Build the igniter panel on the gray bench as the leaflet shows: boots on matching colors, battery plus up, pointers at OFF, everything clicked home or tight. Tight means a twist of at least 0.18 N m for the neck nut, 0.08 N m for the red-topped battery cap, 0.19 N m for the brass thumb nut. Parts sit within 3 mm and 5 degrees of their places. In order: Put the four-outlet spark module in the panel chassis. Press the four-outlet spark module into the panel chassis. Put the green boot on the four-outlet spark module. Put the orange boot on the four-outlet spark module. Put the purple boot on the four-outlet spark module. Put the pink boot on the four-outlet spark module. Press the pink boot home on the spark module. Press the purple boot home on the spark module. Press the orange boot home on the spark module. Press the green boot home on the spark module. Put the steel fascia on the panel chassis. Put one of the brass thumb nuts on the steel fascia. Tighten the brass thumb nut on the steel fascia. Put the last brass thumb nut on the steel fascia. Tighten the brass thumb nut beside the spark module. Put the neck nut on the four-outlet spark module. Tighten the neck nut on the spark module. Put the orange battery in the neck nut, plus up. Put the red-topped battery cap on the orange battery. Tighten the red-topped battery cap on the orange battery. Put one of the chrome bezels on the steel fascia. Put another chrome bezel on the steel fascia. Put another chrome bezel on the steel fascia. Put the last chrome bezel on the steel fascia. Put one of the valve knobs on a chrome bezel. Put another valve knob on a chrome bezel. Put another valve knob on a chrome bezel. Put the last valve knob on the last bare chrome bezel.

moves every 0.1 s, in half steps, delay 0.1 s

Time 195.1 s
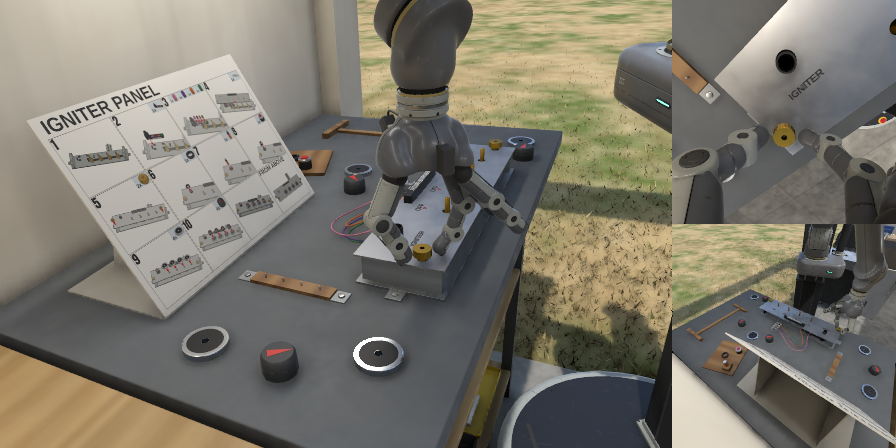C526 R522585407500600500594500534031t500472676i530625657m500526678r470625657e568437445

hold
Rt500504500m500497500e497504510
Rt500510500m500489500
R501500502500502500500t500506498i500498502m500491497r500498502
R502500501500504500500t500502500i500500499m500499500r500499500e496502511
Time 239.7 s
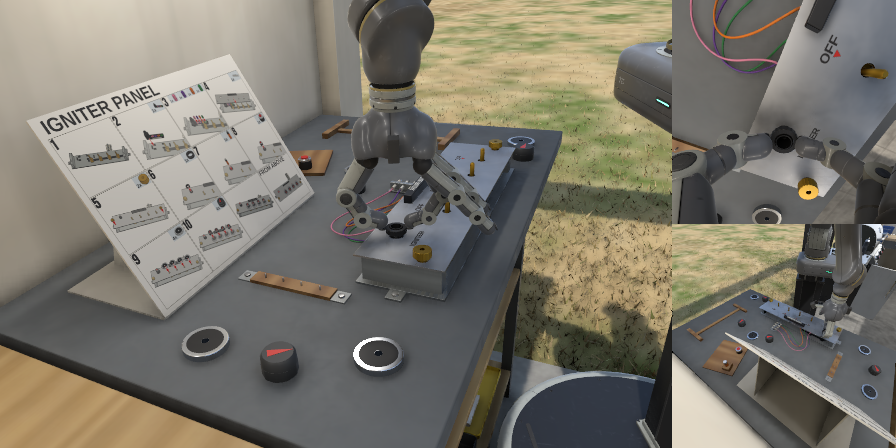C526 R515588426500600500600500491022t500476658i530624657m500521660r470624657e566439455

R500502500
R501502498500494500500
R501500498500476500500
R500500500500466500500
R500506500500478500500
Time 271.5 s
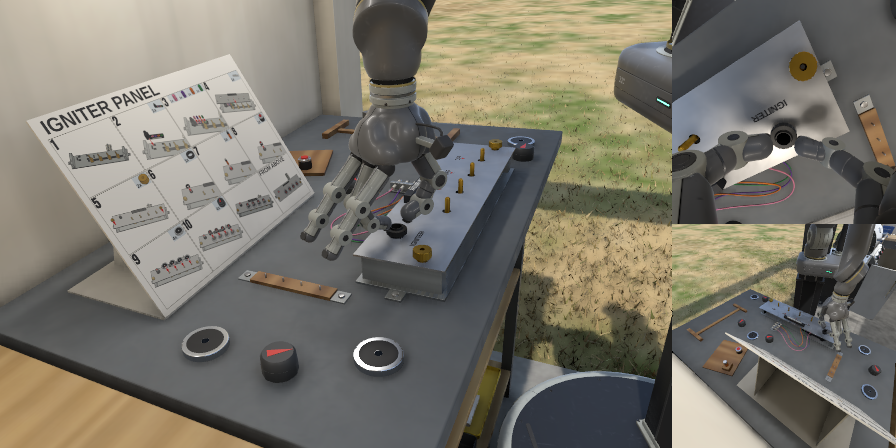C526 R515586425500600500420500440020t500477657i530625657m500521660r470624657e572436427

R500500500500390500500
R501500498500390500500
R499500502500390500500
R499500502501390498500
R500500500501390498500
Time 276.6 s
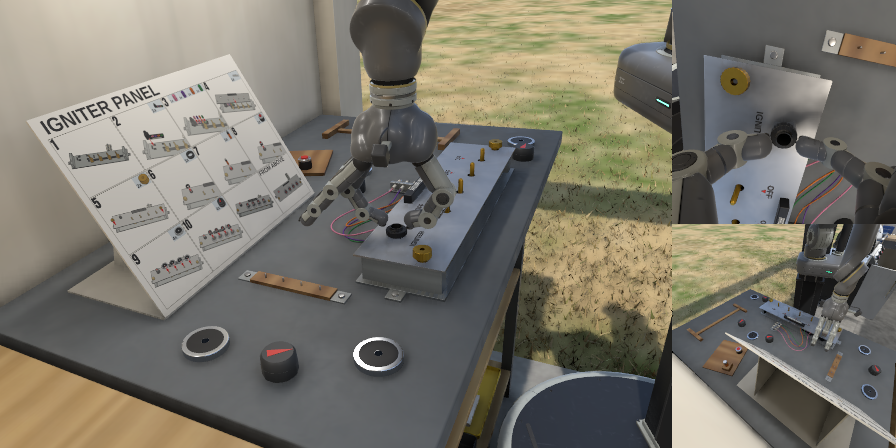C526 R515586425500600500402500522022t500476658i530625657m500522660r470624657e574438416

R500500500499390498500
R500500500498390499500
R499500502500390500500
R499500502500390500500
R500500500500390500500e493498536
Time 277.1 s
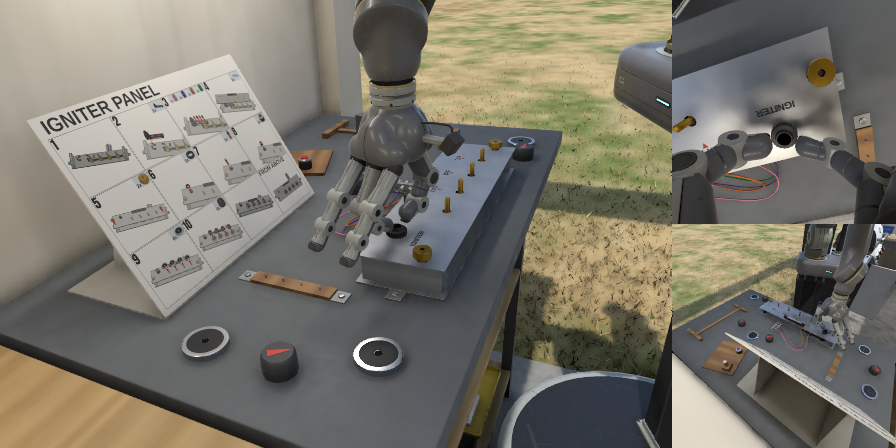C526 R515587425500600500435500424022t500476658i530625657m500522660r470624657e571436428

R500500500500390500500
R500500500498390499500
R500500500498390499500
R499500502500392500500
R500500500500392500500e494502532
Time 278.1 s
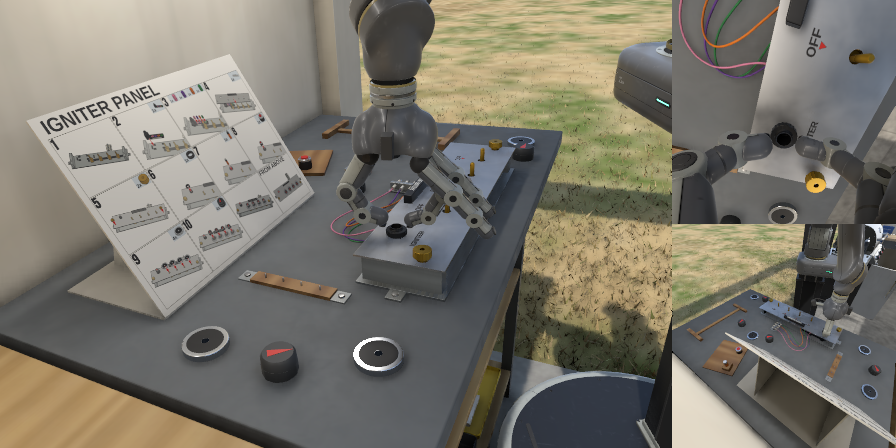C526 R515586426500600500599500485022t500476658i530625657m500522660r470624657e568437449

R500510500500462500500e489512522
R500516500500494500500e485514514
R500512500498528499500e492508498
R502506501498556499500
R502506501501582498500
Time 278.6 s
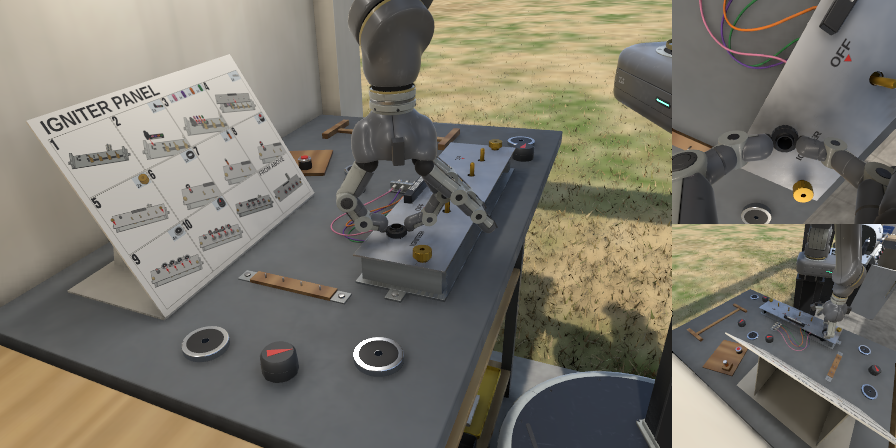C526 R515588425500600500600500495022t500477657i530625657m500522661r470624657e566439454

R502506501501600498500
R502506501500606500500
R502504501500608500500t500499502m500498499
R502504501501608498500
R502506501501606498500
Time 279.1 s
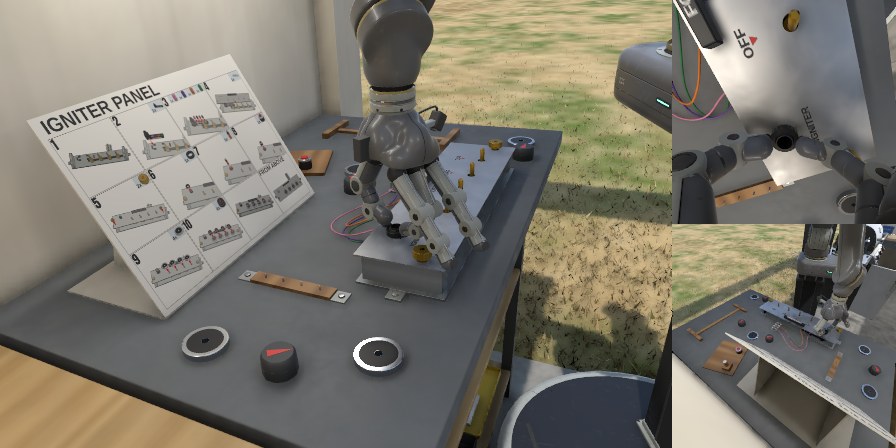C526 R515588425500600500554500416022t500477657i530625657m500522660r470624657e567438445

R502506501500606500500t500499502
R502506499500608500500t500499503
R502506499500608500500e506502454
R502506499500608500500m500498499
R502506499500608500500t500498503
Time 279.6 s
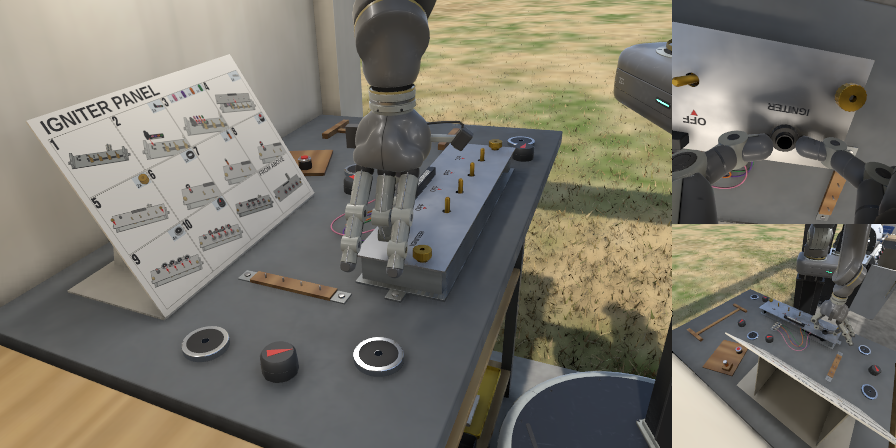C526 R515588426500600500457500410021t500477657i530625657m500522660r470624657e569437434

R501506498500606500500t500498503
R501506498500606500500t500498504m500497499
R501506498500608500500
R501506498499608502500
R501506498499606502500e506510452
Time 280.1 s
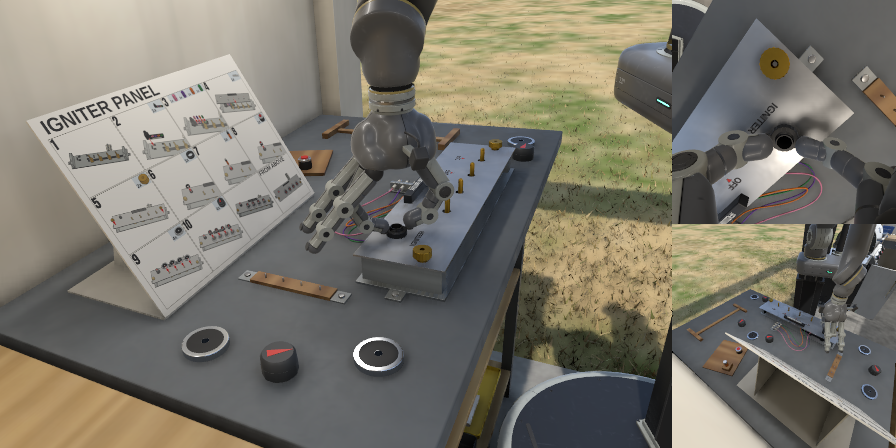C526 R515588426501600500400501490021t500477658i530625657m500522660r470624657e571438424

R501508498500606500500
R498508499502608501500
R498508499502608501500
R498508499502604501500
R498508499501588502500
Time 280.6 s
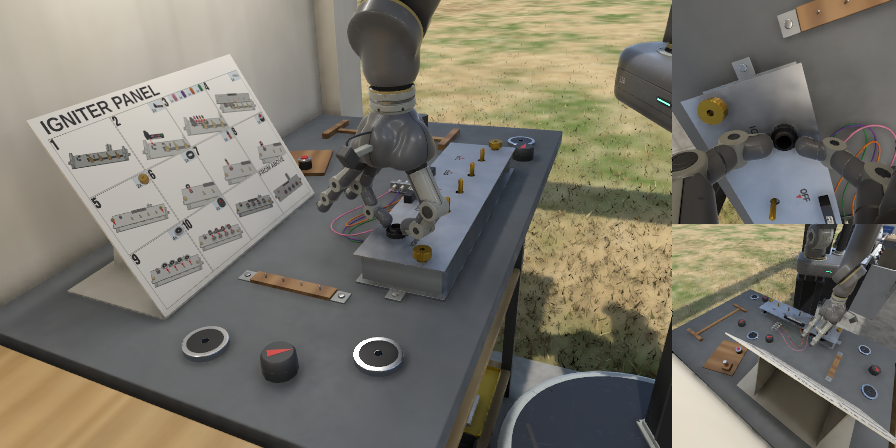C526 R515588426501600500439501579021t500477658i530625657m500521660r470624657e573441411

R498508499501568502500t500497503
R498508499502538501500
R498508499502514501500m500497498
hold
hold
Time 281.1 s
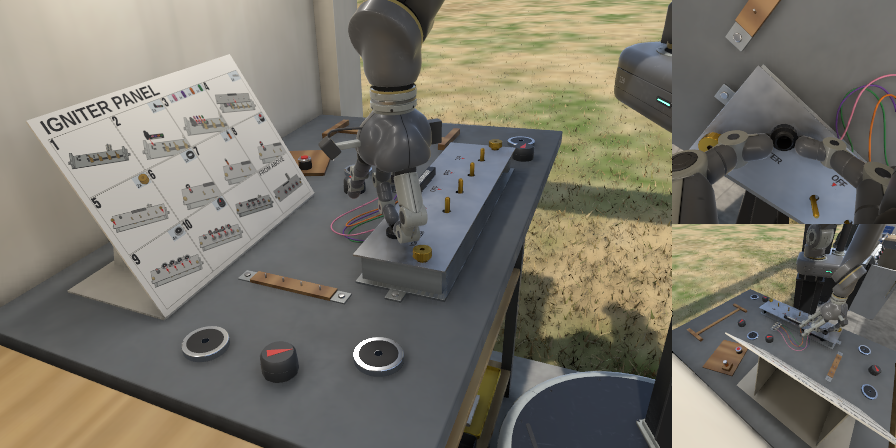C526 R515588425500600500477500597021t500477658i530625657m500521660r470624657e575443405

R498500499
R498492499500492500500
R498492499500454500500m500499500
R500492500500412500500t500501499m500501501
R499496502500392500500t500502497m500502501
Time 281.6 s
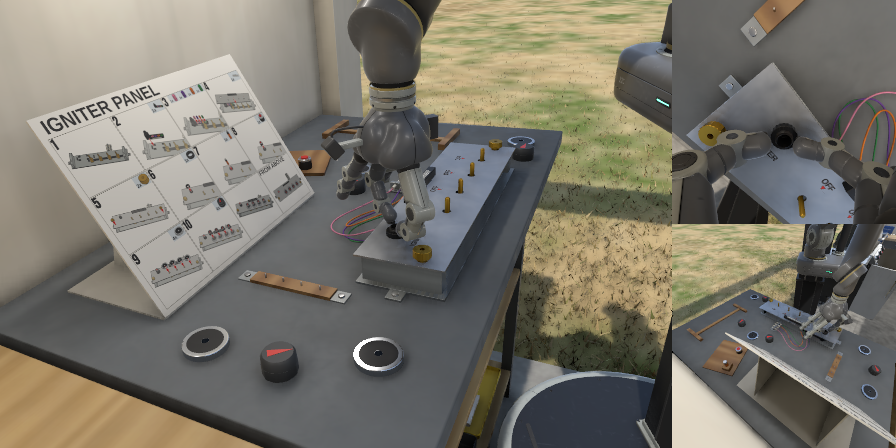C526 R515587425500600500453500588021t500475661i530625657m500519659r470624657e575442407

R499498502500388500500
R500500500500390500500
R500500500500390500500e495490538
R500500500500390500500
R500498500500390500500
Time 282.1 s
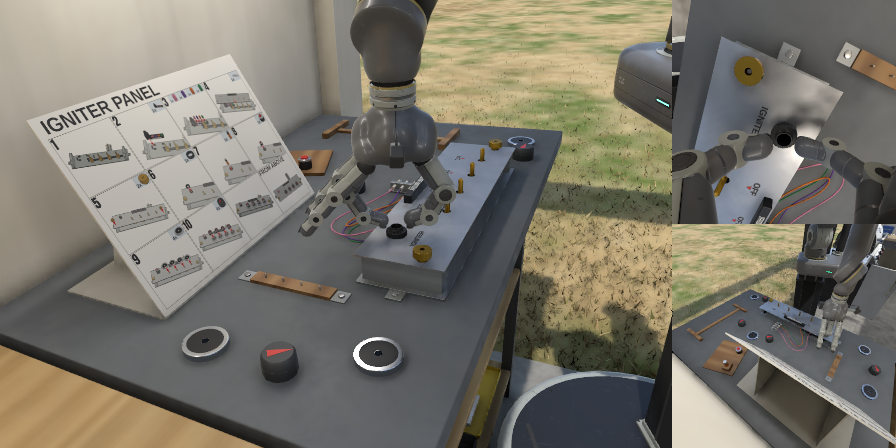C526 R515587425500600500400500500021t500477658i530625657m500521660r470624657e573438419

R499498502500390500500
R502500501499390498500
R500500500499390498500
R498500499500392500500
R500500500499392502500
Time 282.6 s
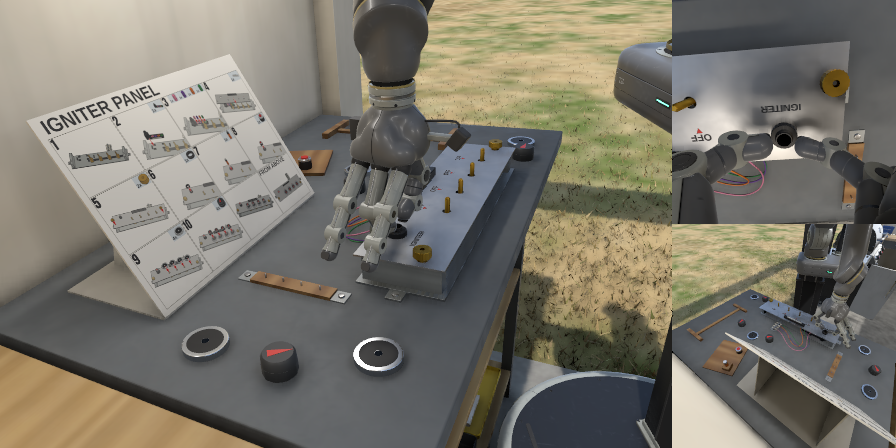C526 R515587425500600500453500412021t500477658i530625657m500521660r470624657e571436432

R502500501500390500500e493500536
R499500502500390500500
R498502499498390499500
R500500500498390499500
R500500500500390500500e494504532
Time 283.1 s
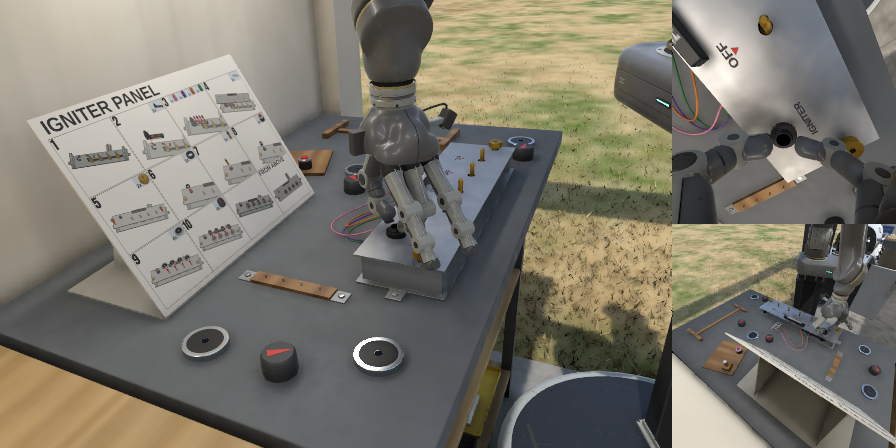C526 R515587425500600500555500417021t500477658i530625657m500521660r470624657e569436443

R502500501500390500500
R501500498500394500500
R499500502500410500500
R499502502500430500500
R500510500500462500500
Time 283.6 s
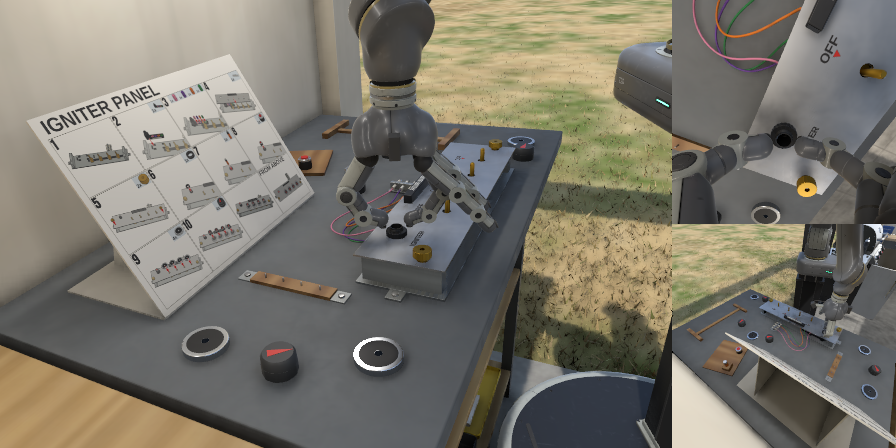C526 R515587426500600500600500499021t500477658i530625657m500521660r470624657e567438452

R501518498500494500500
R500514500500528500500
R500506500500556500500m500500501
R500506500500580500500
R500506500500598500500t500499502m500500502e504496459
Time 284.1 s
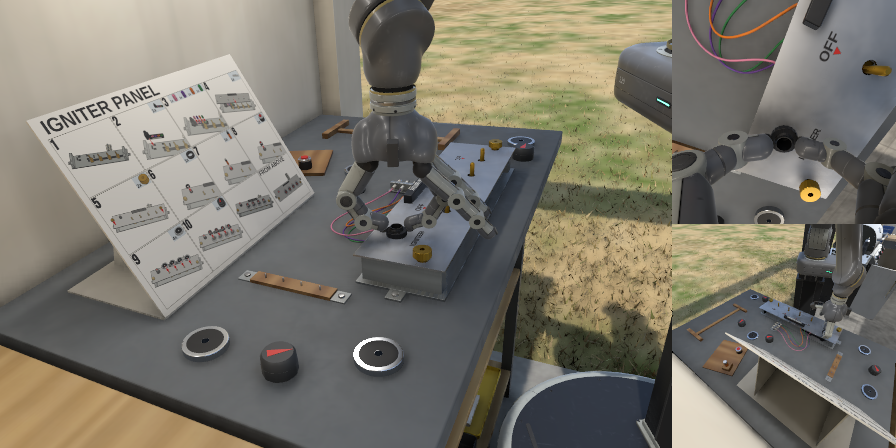C526 R515589426500600500598500481021t500477657i530625657m500521659r470624657e566439452

R500506500500608500500
R500506500500610500500
R500506500500608500500m500500503
R500506500500606500500t500499502
R500506500500608500500m500501503
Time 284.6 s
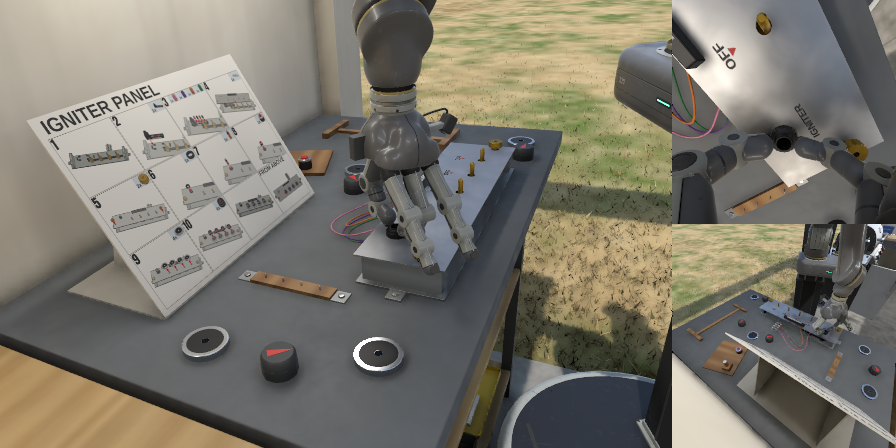C526 R515589425500600500536500407020t500477657i530625657m500521659r470624657e568437442

R500508500500608500500
R499508502501608498500e502504453
R499508502501606498500
R500508500500606500500m500502502
R500508500502608501500
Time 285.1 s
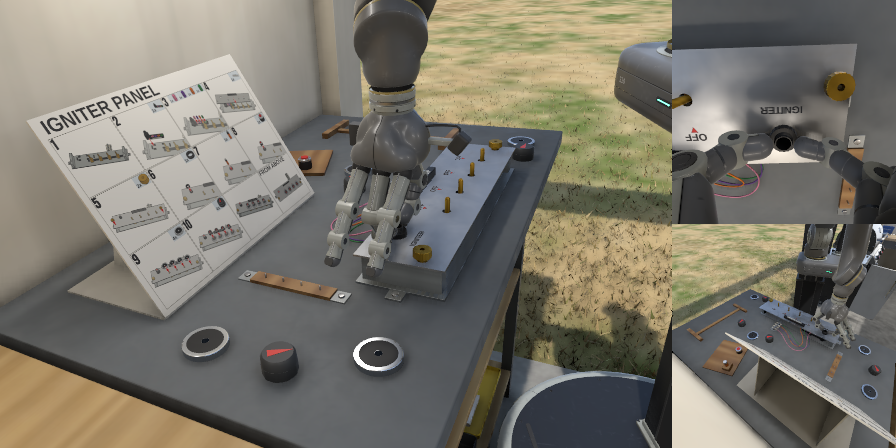C526 R515588425500600500440500420020t500477658i530625657m500520660r470624657e569437431

R499508502502608501500
R500508500500608500500
R502508501500606500500
R502508501500606500500m500503503
R502508501500608500500
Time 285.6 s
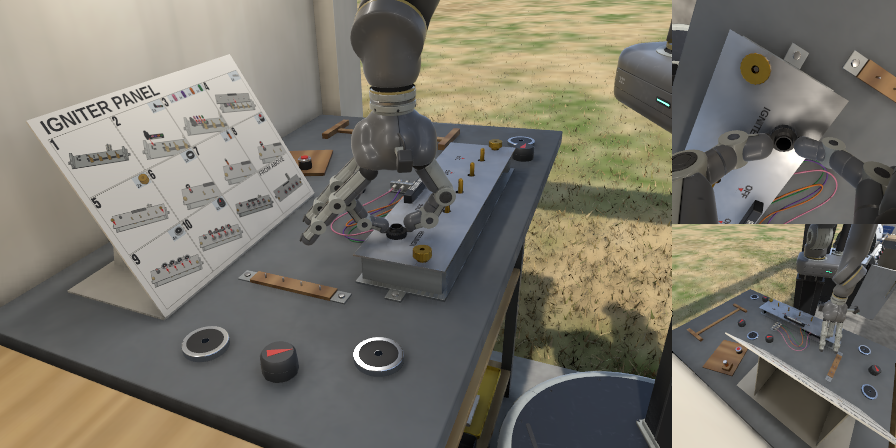C526 R515589425500600500401500510020t500477658i530625657m500520660r470624657e571438420

R502508501500608500500t500498502e506520445
R502508501501606498500
R502508501501604498500m500504503
R502508501500590500500
R502508501502568501500
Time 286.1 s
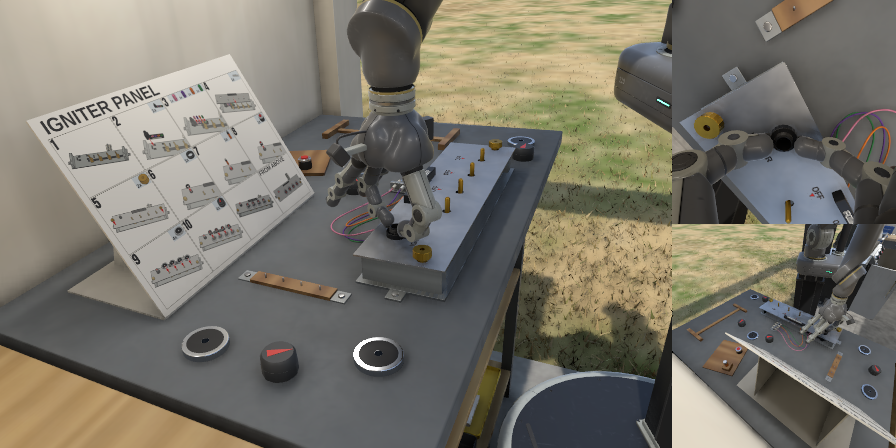C526 R515589425500600500454500589020t500477658i530625657m500520660r470624657e574442407

R500508500502538501500
R500508500500514500500
hold
hold
R500500500m500505503
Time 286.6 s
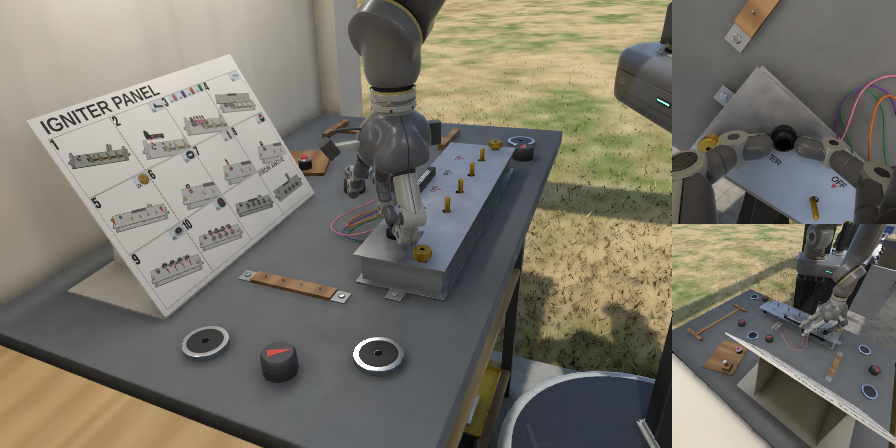C526 R515589426500600500477500597020t500477658i530625657m500521660r470624657e575444403

R500492500500492500500
R500492500500452500500
R502494501500410500500t500500499m500499499
R500496500500394500500t500501499m500497498
R500498500500390500500
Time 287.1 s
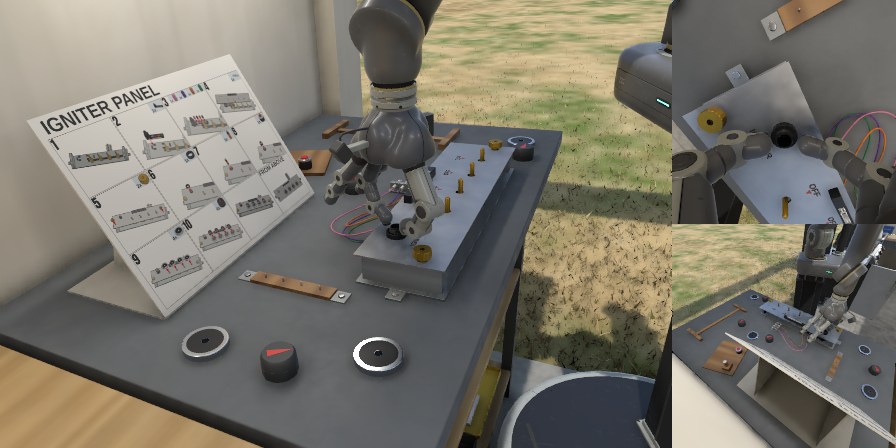C526 R515587426500600500435500576025t500476659i530625657m500524662r470624657e575441408

R500500500500388500500t500501499
R499500502501390498500m500499499
R499500502501390498500e490492539
R500498500498390499500
R500498500498390499500
